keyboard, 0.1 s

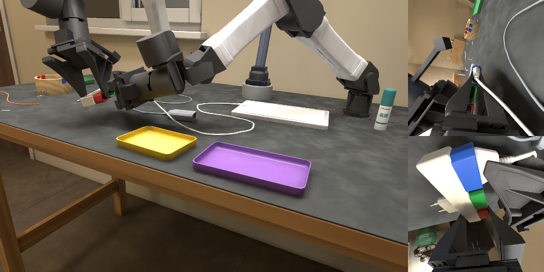R -236 143 607, 22 87 -44, 95 -29 -8, 47. L -195 138 682, -85 26 45, 29 96 0, 12. Camera 206, 1 36 93, 100 -4 0

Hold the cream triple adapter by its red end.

R> x11 L> x10
